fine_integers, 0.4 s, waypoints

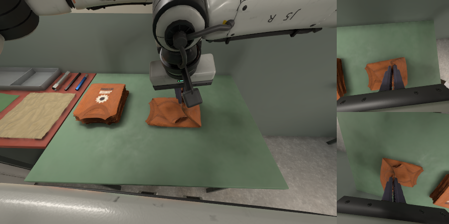R 421 -17 957, 37 -11 -92, -7 99 -14, 5. L 546 -9 958, 13 -13 -98, 6 -99 14, 7. Base. Head 5 52. Camera 145 7 1236, 61 5 -79, 9 -100 0
42077,-1710,95736,-1340,27620,-1773,487,54635,-916,95797,29941,1099,1913,673,0,0,0,856,9075

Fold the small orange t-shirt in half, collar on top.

41682,3898,93273,-1402,27584,-2303,688,54232,4782,93278,29579,1121,1910,669,-2,-6,-3,831,9076
